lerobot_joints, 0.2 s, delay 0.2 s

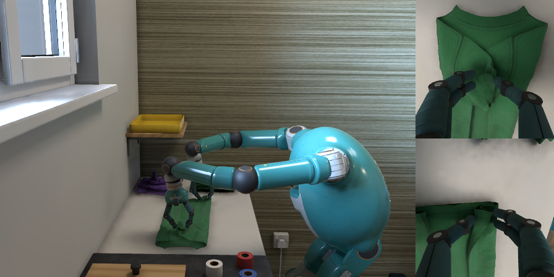R joints 96 52 -64 82 -86 99 52, 526 -168 34, -24 1 -97, -97 2 24, 31, tips 0 -25 145, 12 23 146, -12 24 146. L joints 102 42 -64 55 -93 99 33, 621 177 46, -15 0 -99, 99 -2 -15, 31, tips 0 25 146, 12 -24 147, -12 -23 147. Torso joints 398. Base. Camera 557 1647 702, -2 -98 -21, -100 2 1
{"right_j1.pos": 96.0, "right_j2.pos": 52.1, "right_j3.pos": -64.2, "right_j4.pos": 82.1, "right_j5.pos": -85.6, "right_j6.pos": 99.2, "right_j7.pos": 52.3, "right_grip.pos": 24, "right_thumb_x.pos": 0.0, "right_thumb_y.pos": -24.6, "right_thumb_z.pos": 145.4, "right_index_x.pos": 11.5, "right_index_y.pos": 23.1, "right_index_z.pos": 146.4, "right_middle_x.pos": -11.5, "right_middle_y.pos": 23.6, "right_middle_z.pos": 146.2, "left_j1.pos": 102.0, "left_j2.pos": 42.1, "left_j3.pos": -63.9, "left_j4.pos": 55.0, "left_j5.pos": -93.0, "left_j6.pos": 99.0, "left_j7.pos": 33.4, "left_grip.pos": 25, "left_thumb_x.pos": 0.0, "left_thumb_y.pos": 25.0, "left_thumb_z.pos": 145.6, "left_index_x.pos": 11.5, "left_index_y.pos": -23.5, "left_index_z.pos": 146.7, "left_middle_x.pos": -11.5, "left_middle_y.pos": -23.4, "left_middle_z.pos": 146.6, "t1.pos": 398.4, "forward.pos": 0.0, "left.pos": 0.0, "turn_left.pos": 0.0}

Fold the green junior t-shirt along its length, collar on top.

{"right_j1.pos": 94.9, "right_j2.pos": 55.2, "right_j3.pos": -63.8, "right_j4.pos": 90.4, "right_j5.pos": -89.7, "right_j6.pos": 95.1, "right_j7.pos": 56.7, "right_grip.pos": 34, "right_thumb_x.pos": 0.0, "right_thumb_y.pos": -30.5, "right_thumb_z.pos": 145.4, "right_index_x.pos": 11.5, "right_index_y.pos": 29.0, "right_index_z.pos": 146.4, "right_middle_x.pos": -11.5, "right_middle_y.pos": 29.3, "right_middle_z.pos": 146.2, "left_j1.pos": 100.2, "left_j2.pos": 45.4, "left_j3.pos": -63.2, "left_j4.pos": 63.0, "left_j5.pos": -94.1, "left_j6.pos": 96.0, "left_j7.pos": 37.4, "left_grip.pos": 35, "left_thumb_x.pos": 0.0, "left_thumb_y.pos": 31.2, "left_thumb_z.pos": 145.7, "left_index_x.pos": 11.5, "left_index_y.pos": -30.3, "left_index_z.pos": 146.7, "left_middle_x.pos": -11.5, "left_middle_y.pos": -30.1, "left_middle_z.pos": 146.7, "t1.pos": 398.4, "forward.pos": 0.2, "left.pos": 0.1, "turn_left.pos": 0.0}
